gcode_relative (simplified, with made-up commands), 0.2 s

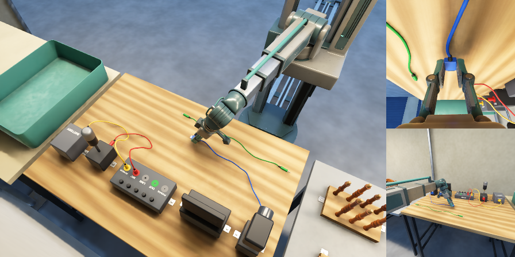R 694 -219 40, 3 -42 -91, 100 7 0, 20. Base. Camera 1201 61 954, -49 -28 -83, -49 87 -1

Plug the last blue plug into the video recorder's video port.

G91 G1 X9.2 Y24.7 Z13.2 A-0.4 B0.0 C8.4 S0.0
